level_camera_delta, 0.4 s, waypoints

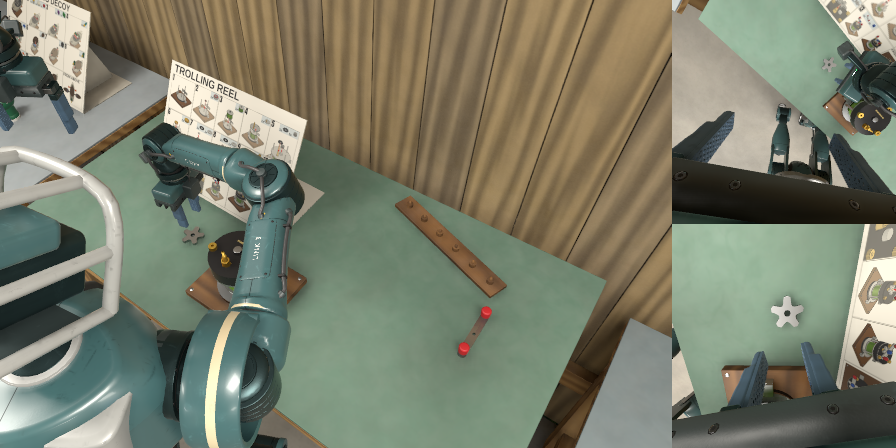R -356 882 778, 0 100 -1, 39 1 92, 40. L -536 575 724, 0 100 0, 99 0 -11, 110. Base. Camera 990, -2 77 64, 100 3 0

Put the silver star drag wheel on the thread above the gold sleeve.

R479566521501453500500 L500500500 B500500500
